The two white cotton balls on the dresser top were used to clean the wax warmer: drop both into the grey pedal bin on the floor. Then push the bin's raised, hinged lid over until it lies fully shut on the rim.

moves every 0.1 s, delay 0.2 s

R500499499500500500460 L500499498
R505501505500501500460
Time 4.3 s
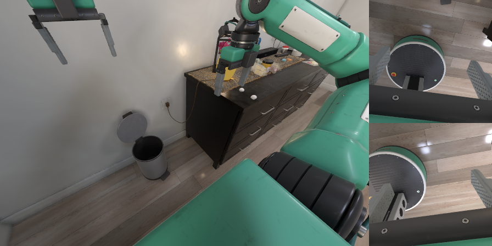C544 R543557349500600500583500556110e627536331 L439531345500600500583500555110e407491258

R512504516501502500464e504519503
R520508528502503501500e506530503 L500499499
R527511538503505502500
R531512543505507502500
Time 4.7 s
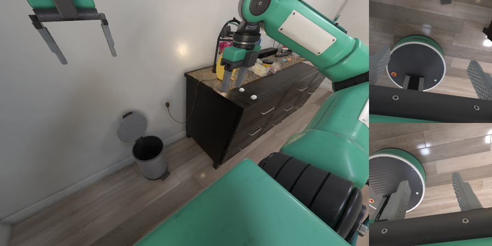C544 R547558353500600500584500554059e628539331 L439531345500600500583500555110e407491258

R532512545505508501500
R532512545506509501500
R532512546506509502500
R532512546506509502500
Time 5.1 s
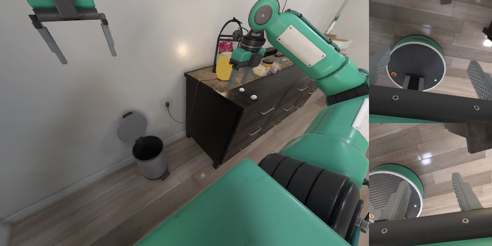C544 R561564374497600507590499544059e632554329 L439530345500600500583500555110e407491258

R532511546506509502500
R532512545506509502500
R532512545506508502500
R532513545505507501500
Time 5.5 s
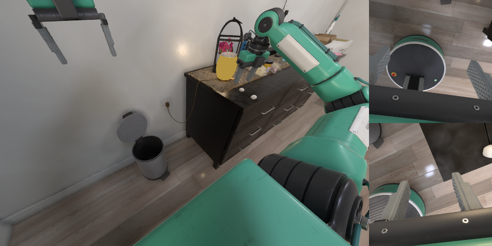C544 R575570394495599514595500531059e634559327 L439531345500600500583500555110e407491258

R531514544504505501500
R526514537503503500500
R520513528
R512508516
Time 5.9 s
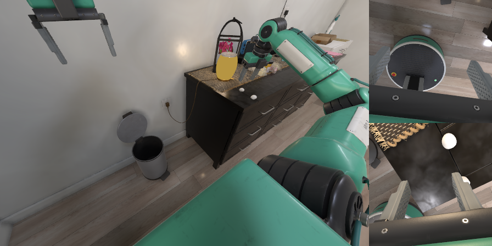C544 R588577411495598519597500524059e634559327 L439531345500600500583500555110e407491258

R505502506
hold
R499498499
hold
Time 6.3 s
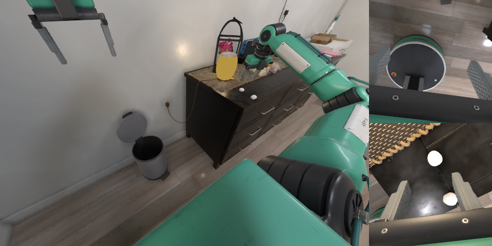C544 R591579416495598520597500524059e633559328 L439531345500600500583500555110e407491258

hold
hold
R499497498
hold
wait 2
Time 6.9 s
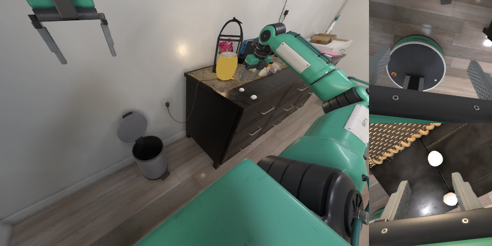C544 R591579416495598520597500524059e633559328 L439530345500600500583500555110e407491258

R501511504
R502524509
R503535512500501501500
R502537512501501501500
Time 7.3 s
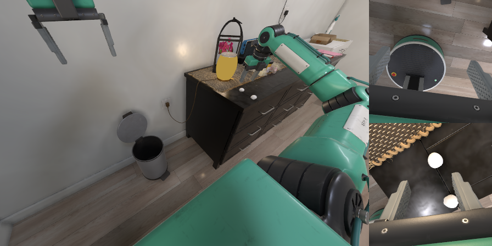C544 R591582417495598520597500524059e633559328 L439530345500600500583500555110e407491258

R501532509
R499523505
R499511502
R499503499
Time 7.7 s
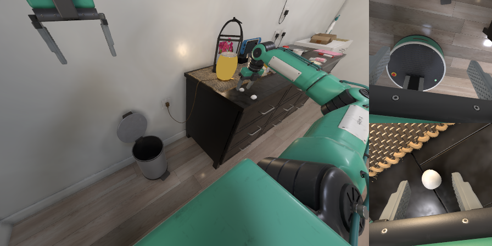C544 R592597422495598520597500523059e633560328 L439531345500600500583500555110e407491258

hold
R500498499500500500460
R500498499500500500460
R500498499500500500460
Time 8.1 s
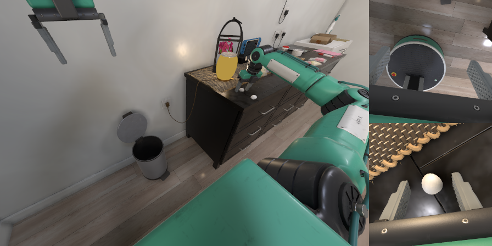C544 R592599422495598520597500523049e633560328 L439530345500600500583500555110e407491258

R500499499500500500479
hold
hold
hold
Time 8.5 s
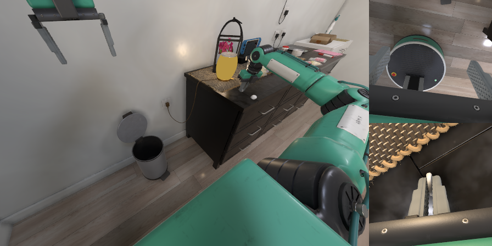C544 R592599422495598520597500523007e633560328 L439530345500600500583500555110e407491258

R500498498500500500497
R500498498500500500506
hold
hold
R499499499
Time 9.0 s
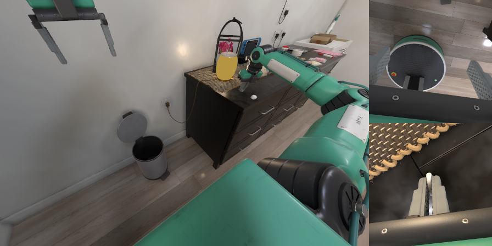C544 R592599422495598520597501523006e633560328 L439531345500600500583500555110e407491258

hold
hold
hold
R496486498
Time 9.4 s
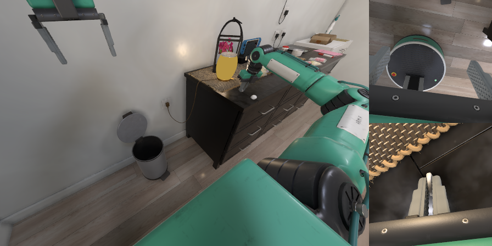C544 R592599422495598520597501523006e633560328 L439531345500600500583500555110e407491258

R489474497
R475466494
R463469491
R453480489
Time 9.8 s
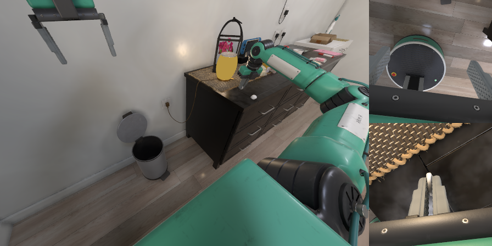C544 R587591421495598520597501523006e631557330 L439530345500600500583500555110e407491258

R448495488500499500500
R446507488501498500500e487486513
R446513489501497501500e485485514
R447516489501497501500e483486515
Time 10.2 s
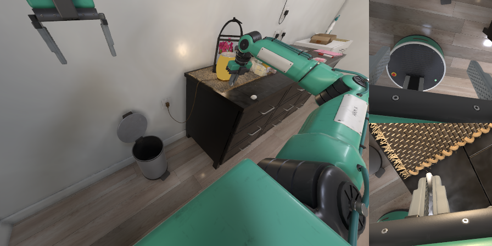C544 R569587418495598521597500524006e628553334 L439531345500600500583500555110e407491258

R448519489500496501500e481487516
R449520489500496501500
R449520489501496501500
R449521488501496501500
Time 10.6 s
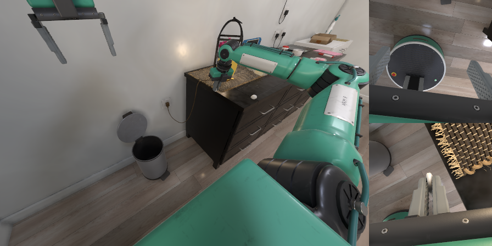C544 R547594414494598521596500529006e621547340 L439530345500600500583500555110e407491258

R449522489501496501500e471489520
R449523490501496501500e468488520
R450523490501496501500
R451525489501495501500
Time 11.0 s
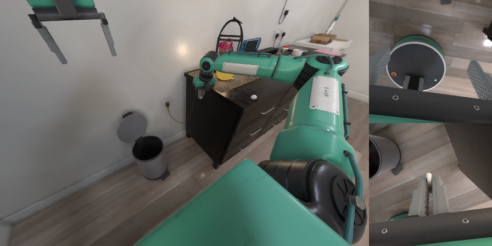C544 R525604409492597522594501534006e610543348 L439531345500600500583500555110e407491258

R452525490501495501500
R452527490501495501500e460501519
R452528490501495501500e457502518
R453529490502495501500e457504516
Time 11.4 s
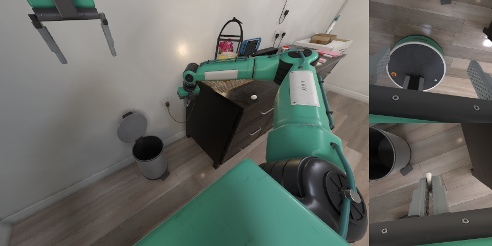C544 R502617405489597522591501541006e591540358 L439530345500600500583500555110e408491258

R455529490501496501500e458507514
R455530490501496501500e456511513
R455532490501495501500e454515512
R456534491501495501500e456516509
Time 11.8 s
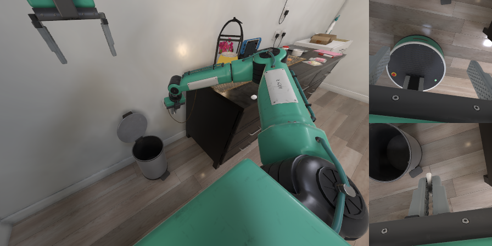C544 R485628402487597522589502546006e578542363 L439530345500600500583500555110e408491258

R457535491502495501500
R459535492502495501500
R460536492501495501500
R461538492501496501500e457527500
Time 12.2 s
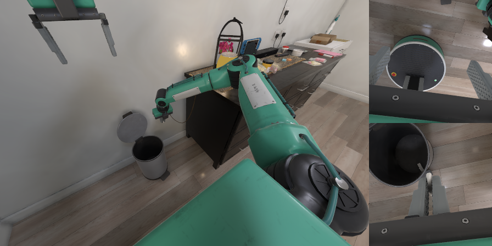C544 R467644398484596523585501552006e559548367 L440531345500600500583500555110e408491258

R462539491501496501500e456528498
R463540492501496501500e456530495
R465541493501496501500e459533492 Le500503502
R469544494501496501500e462537490
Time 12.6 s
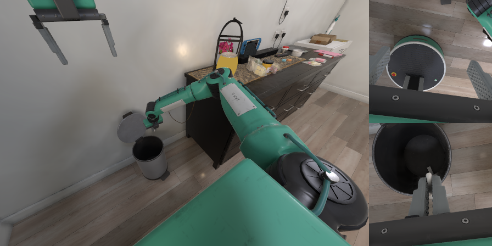C544 R450661395482596522582502558006e541559368 L440531345500600500583500555110e408491258

R473545495502497501500e466537487
R480551496502497501500e470542485
R486552498501497501500e475543483
R492553498501498501500e478544482
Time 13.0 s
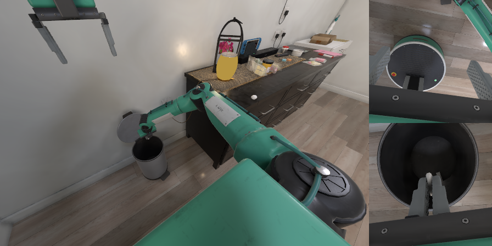C544 R437683392480595522578502562006e522577362 L440530345500600500583500555110e408491258

R496551499501498501500e482544480
R499541500e485537482
R501529501501500500540
R501515500501500500540
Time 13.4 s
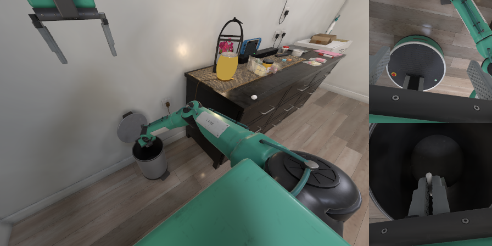C544 R434703392478595522576502565006e516591356 L440531345500600500583500555110e408491258

R501504500500500500539
hold
hold
hold
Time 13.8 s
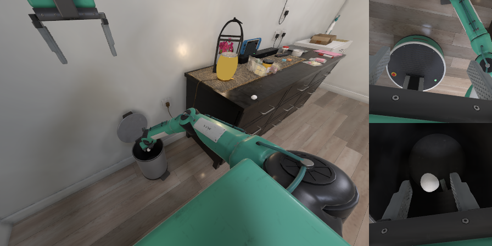C544 R434709392479595522576502565060e514598353 L440530345500600500583500555110e408491258

hold
hold
hold
hold
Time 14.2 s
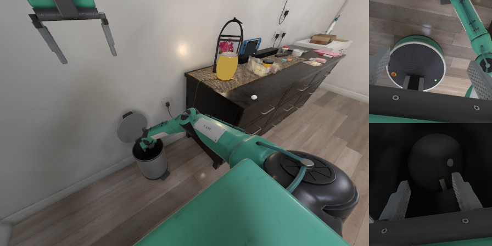C544 R434709392479595522576502564059e514598353 L440530345500600500583500555110e408491258

hold
R501499500
hold
hold
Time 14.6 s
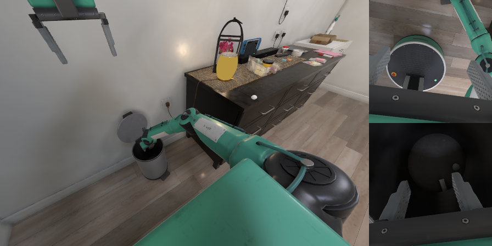C544 R434709392479595522576502564059e514598353 L440530345500600500583500555110e408491258

R500498499
hold
hold
hold
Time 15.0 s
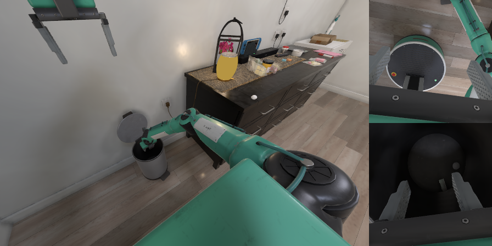C544 R435709392479595522576502564059e514598353 L440530345500600500583500555110e408491258

hold
hold
R501485499
R501470499
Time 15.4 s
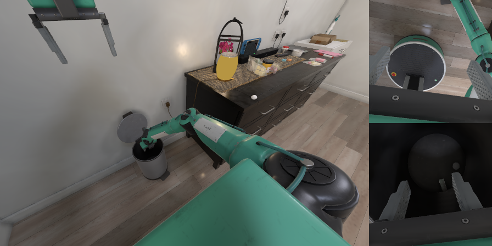C544 R435709392479595522576502564059e514598353 L440530345500600500583500555110e408491258

R502455500
R505448499e515461518
R510444499500501499500e517458518
R515445499e523460516
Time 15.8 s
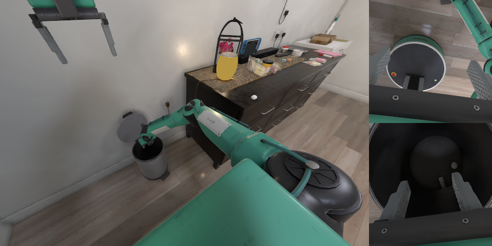C544 R435692392478595523576502564059e520584360 L440531345500600500583500555110e408491258

R522447499499501499500e529462514
R528449500e535462512
R533452500499501499500e537466510
R537456500e540469507
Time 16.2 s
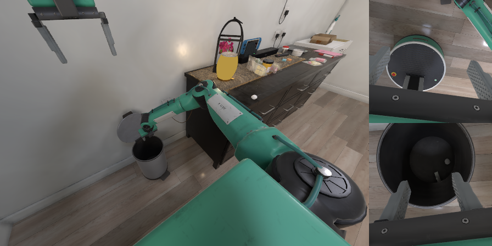C544 R444670392479595523577502563059e532567366 L440531345500600500583500555110e408491258

R538457501499501499500e541472505
R540458501498501499500e543474502 Le500501502
R542459500499501499500
R543461500499501498500
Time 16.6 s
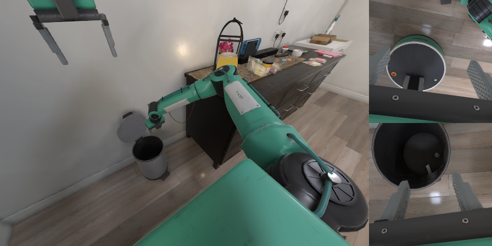C544 R457655393481596522578502562059e545558368 L440531345500600500583500555110e408492258

R543460501499502498500
R544462500e544483492
R545463500499501499500e546484489
R546464501499501499500e545488487
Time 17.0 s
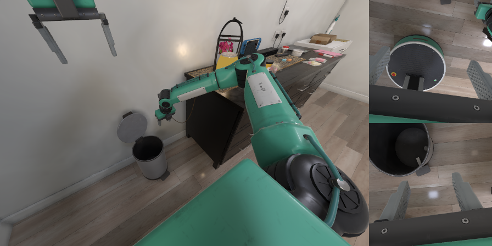C544 R477636393482596521579501561059e570545366 L440531345500600500583500555110e408491258

R547466501499502499500e547491484
R548467501499502498500
R548468500
R548468501499501499500
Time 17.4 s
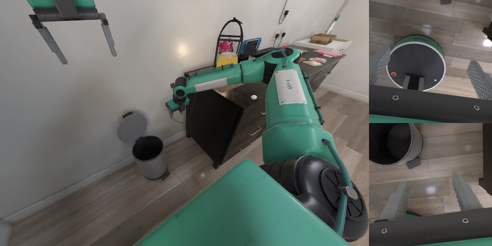C544 R494623394484596521580501559059e586541361 L439531345500600500583500555110e408491258

R549470501499501499500
R550470501499501499500
R551472501499501498500e538510475
R551472501499502498500e534511475
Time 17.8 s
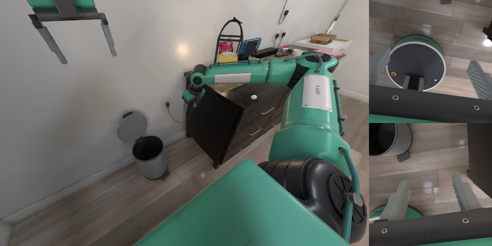C544 R514611394485597520581501558059e606542351 L439530345500600500583500555110e408491258

R551473501e533516474
R552475501499501499500e529520475
R553476501499501499500e526520475
R553476501499501499500
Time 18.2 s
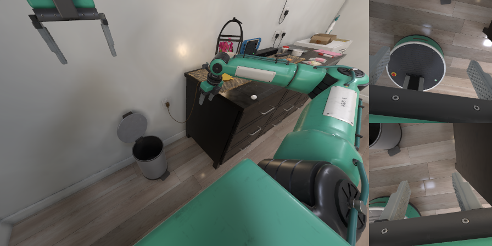C544 R539598395487597519582500557059e625551337 L439530345500600500583500555110e407491258

R553476501
R554477502499501499500
R554479502
R554480502500501499500
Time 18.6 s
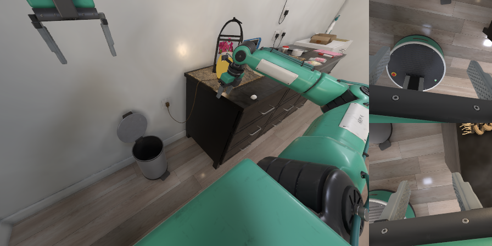C544 R558590395487598518583501556059e632558329 L439530345500600500583500555110e407491258

R555482501
R556485501
R556489501
R554493502e504514490
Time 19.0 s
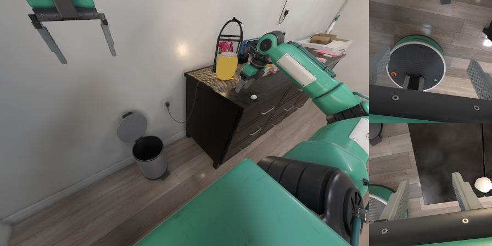C544 R584582396487598518583501555059e639569319 L439530345500600500583500555110e407491258

R544498502e503514491
R532502501
R518502500
hold
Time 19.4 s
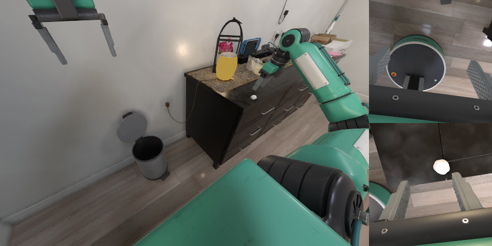C544 R602581397488598518583501555059e640576315 L439531345500600500583500555110e407491258

hold
hold
hold
R499510502
R498522505500500499500
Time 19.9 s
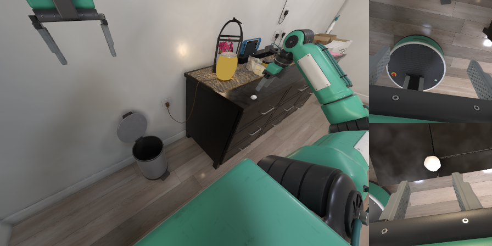C544 R604582397488598518583500555059e640576315 L439531345500600500583500555110e407491258

R498531507
R497532507e501504497
R497528505e500506498
R497520504
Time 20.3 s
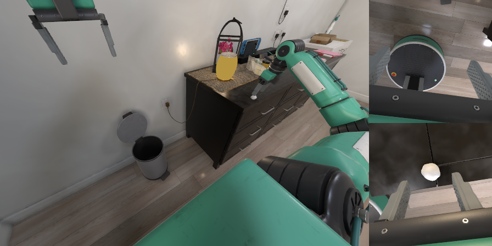C544 R603593400489598517583499555059e641577313 L439531345500600500583500555110e407491258

R498509501
hold
R500499499
R500499499500500500460
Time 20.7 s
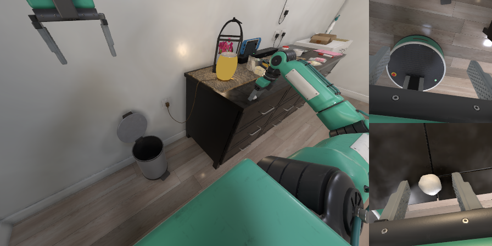C544 R602599401489598517583500555059e641578312 L439531345500600500583500555110e407491258

R500499499500500500460
R500498499500500500460
R500498499500500500476
hold
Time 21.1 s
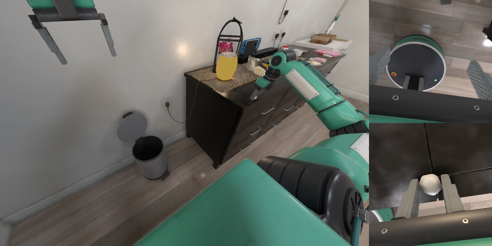C544 R602599402489598517583500555012e641578312 L439531345500600500583500555110e407491258

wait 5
R499499498
hold
hold
hold
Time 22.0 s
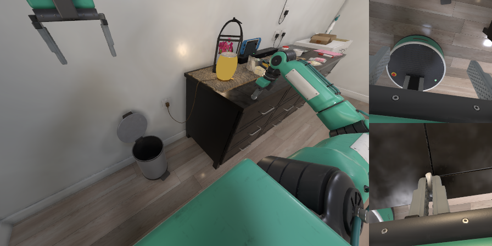C544 R602599401489598517583500555006e641578312 L439531345500600500583500555110e407491258

R495486498
R488473498
R473466497
R460469496
R450481496
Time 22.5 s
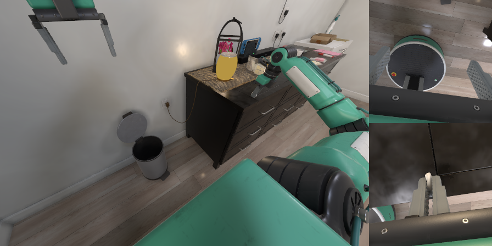C544 R598592401489598517583500555006e640574316 L439531345500600500583500555110e407491258

R445495496
R444507495
R444512495
R445517495
